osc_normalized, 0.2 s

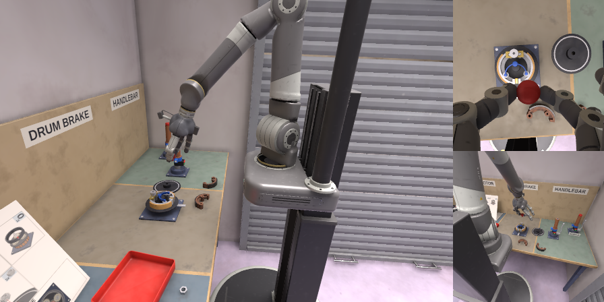R 459 -63 250, 34 -2 -94, -8 -100 -1, 26, tips 0 -26 176, 30 94 177, 0 23 178, -30 95 176. Base. Camera 178 810 636, 7 -92 -38, -100 -9 4

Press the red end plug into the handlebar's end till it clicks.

[-0.055, -0.332, 0.050, 0.002, -0.001, -0.156, 0.85, 0.000, 0.000, 0.000, 0.000, 0.000, 0.000, 0.000, 0.000, 0.000, 0.000, 0.000, 0.000, 0.000, 0.000, 0.000]
